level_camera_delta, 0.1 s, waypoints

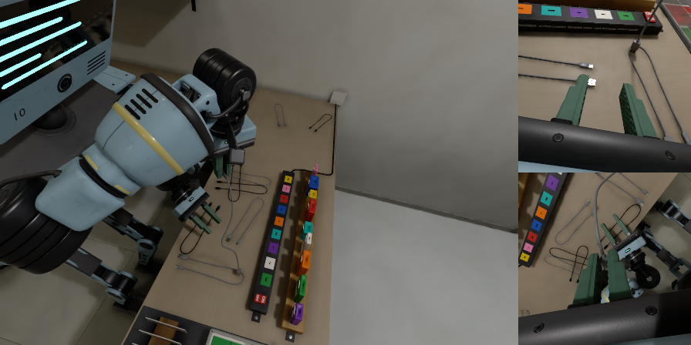R -44 381 351, -4 100 6, -85 -1 -52, 9. L -86 697 398, 74 49 -47, -54 0 -84, 37. Base. Camera 767, 7 73 68, 100 -9 0

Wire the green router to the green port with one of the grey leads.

R500519500500500500491 L496507487498501496500 B500500500
